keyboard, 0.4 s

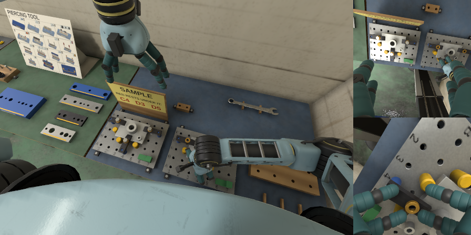R 84 596 109, 0 100 0, -37 0 93, 32, tips 19 -24 109, 19 24 109, -19 15 103, -19 -15 103. L -95 257 261, 0 100 0, 99 0 -15, 112, tips 19 66 131, 19 -66 131, -19 -66 131, -19 66 131. Base. Camera 653, 0 87 49, 100 0 0

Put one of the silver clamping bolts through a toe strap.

R> d1 r30 w1 middle 0 9 8 ring 0 -9 9
